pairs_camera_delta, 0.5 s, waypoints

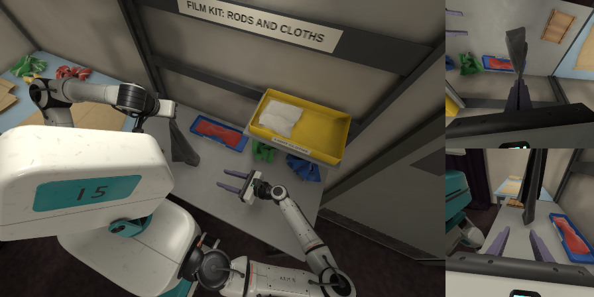R 3 131 887, -80 -16 58, 47 -77 44, 55. L -190 -123 750, 13 0 99, -98 -12 13, 2. Base. Camera 973, -1 -49 -87

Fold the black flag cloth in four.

R: rotation rx=-0.1 ry=+0.1 rz=-0.1 | L: position x=+2 y=-6 z=+2 rotation rx=+9.5 ry=+7.5 rz=+11.4 grip=-2 | base forward=+0 left=+0 turn_left=+0.0
